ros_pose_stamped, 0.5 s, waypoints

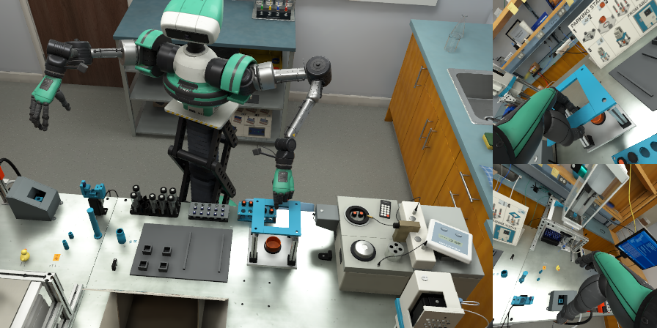R 573 -207 503, 0 0 -100, 100 0 0, 96, tips 15 -12 123, 21 106 124, 4 106 125, -13 107 122, -28 104 102. L 329 517 199, 6 4 -100, -93 -36 -7, 15, tips 15 -25 124, 15 -65 126, 7 -45 62, -10 -42 56, -22 -42 51. Base. Camera 1394 839 1468, -66 -28 -70, -43 90 4
right_pose: {position: {x: 0.5731, y: -0.2069, z: 0.5030}, orientation: {x: -0.707, y: -0.707, z: 0.000, w: 0.001}}
right_gripper: {position: 0.0960}
right_thumb: {thumb_x: 0.0149, thumb_y: -0.0120, thumb_z: 0.1231}
right_index: {index_x: 0.0211, index_y: 0.1056, index_z: 0.1242}
right_middle: {middle_x: 0.0039, middle_y: 0.1063, middle_z: 0.1253}
right_ring: {ring_x: -0.0126, ring_y: 0.1067, ring_z: 0.1216}
right_little: {little_x: -0.0281, little_y: 0.1044, little_z: 0.1022}
left_pose: {position: {x: 0.3292, y: 0.5166, z: 0.1986}, orientation: {x: -0.824, y: 0.565, z: -0.015, w: 0.034}}
left_gripper: {position: 0.0147}
left_thumb: {thumb_x: 0.0149, thumb_y: -0.0254, thumb_z: 0.1243}
left_index: {index_x: 0.0149, index_y: -0.0650, index_z: 0.1258}
left_middle: {middle_x: 0.0065, middle_y: -0.0452, middle_z: 0.0623}
left_ring: {ring_x: -0.0105, ring_y: -0.0425, ring_z: 0.0558}
left_little: {little_x: -0.0216, little_y: -0.0418, little_z: 0.0509}
base: {forward: 0.0000, left: 0.0000, turn_left: 0.000}

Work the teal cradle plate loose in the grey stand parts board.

right_pose: {position: {x: 0.5733, y: -0.2069, z: 0.5030}, orientation: {x: -0.707, y: -0.707, z: 0.000, w: 0.001}}
left_pose: {position: {x: 0.3296, y: 0.5165, z: 0.1981}, orientation: {x: -0.823, y: 0.565, z: -0.021, w: 0.045}}
left_gripper: {position: 0.0005}
left_thumb: {thumb_x: 0.0168, thumb_y: -0.0460, thumb_z: 0.1186}
left_index: {index_x: 0.0189, index_y: -0.0433, index_z: 0.1179}
left_middle: {middle_x: 0.0065, middle_y: -0.0452, middle_z: 0.0622}
left_ring: {ring_x: -0.0108, ring_y: -0.0428, ring_z: 0.0554}
left_little: {little_x: -0.0211, little_y: -0.0417, little_z: 0.0509}
base: {forward: 0.0000, left: 0.0001, turn_left: 0.000}
